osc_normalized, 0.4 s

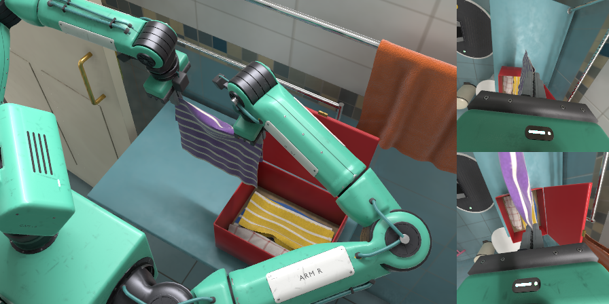R 515 -168 421, 20 0 -98, 98 2 20, 3. L 511 55 419, 19 1 -98, 98 3 19, 3. Base. Camera -87 -480 1328, 48 31 -82, 53 -85 -1

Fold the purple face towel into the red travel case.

[-0.061, -0.435, -0.020, 0.003, 0.022, 0.012, 0.91, -0.072, -0.432, -0.020, 0.002, 0.023, 0.003, 1.00, 0.000, 0.000, 0.000]
